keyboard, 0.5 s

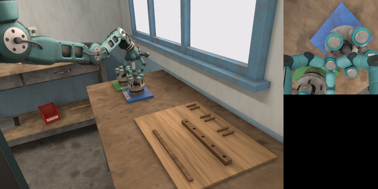R -77 385 1081, 0 100 0, -87 0 -49, 26, tips 0 -22 136, 18 11 136, -18 10 136. Base. Camera 498, -4 43 90, 99 10 0

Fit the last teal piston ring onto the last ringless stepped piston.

> r29 s9 e1 z37 thumb 0 -20 15 index 18 10 15 middle -15 8 13
